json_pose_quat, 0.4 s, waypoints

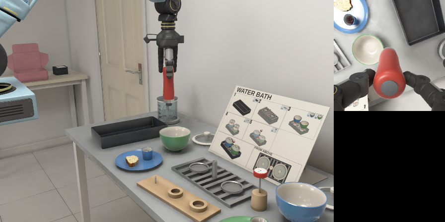R 752 47 324, -1 0 -100, 50 87 0, 40, tips 0 -33 175, 30 96 176, 0 30 178, -30 94 176. Camera -15 -1131 571, 52 81 -29, 84 -54 -2
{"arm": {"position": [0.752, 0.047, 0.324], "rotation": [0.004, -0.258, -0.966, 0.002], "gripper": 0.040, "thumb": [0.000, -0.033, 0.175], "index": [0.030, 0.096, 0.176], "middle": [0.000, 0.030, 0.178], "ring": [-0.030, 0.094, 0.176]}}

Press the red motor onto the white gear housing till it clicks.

{"arm": {"position": [0.832, 0.179, 0.362], "rotation": [0.001, -0.258, -0.966, -0.002], "gripper": 0.025, "thumb": [0.000, -0.010, 0.168], "index": [0.030, 0.095, 0.176], "middle": [0.000, -0.006, 0.163]}}
